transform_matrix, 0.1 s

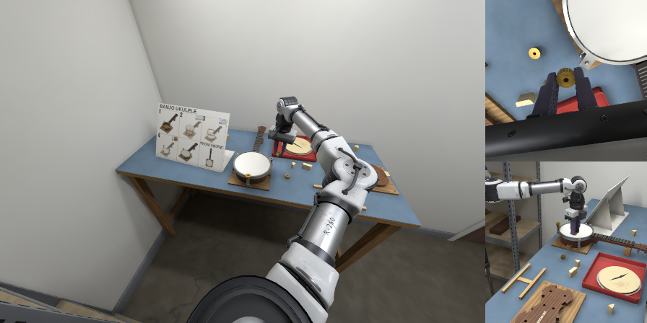R 871 -108 131, -1 -1 -100, 40 92 -1, 23. Base. Camera 254 8 604, 75 7 -66, 9 -100 0
matrix: -0.918 0.396 -0.015 0.871 0.396 0.918 -0.008 -0.108 0.011 -0.013 -1.000 0.131; gripper: 0.023
base: 0.000 0.000 0.000

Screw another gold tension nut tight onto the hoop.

matrix: -0.989 0.146 -0.010 0.891 0.146 0.989 -0.010 -0.081 0.008 -0.011 -1.000 0.122; gripper: 0.000
